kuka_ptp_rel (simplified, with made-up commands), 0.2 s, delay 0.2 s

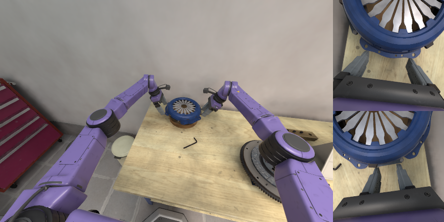R joints 89 16 93 35 80 95 -101, 700 -127 925, 6 41 -91, 100 -1 6, 40. L joints 88 15 97 32 75 100 -103, 695 139 921, 1 -40 -91, -100 -3 0, 94. Torso joints 704. Base. Camera 140 15 1425, 72 14 -68, 19 -98 0

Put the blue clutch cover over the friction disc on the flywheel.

R: PTP_REL {A1 1.44, A2 2.38, A3 0.69, A4 9.61, A5 -0.94, A6 -0.92, A7 9.03}
R: GRIP(40.3)
L: PTP_REL {A1 1.49, A2 7.12, A3 -0.01, A4 8.93, A5 0.23, A6 2.23, A7 0.80}
L: GRIP(93.6)
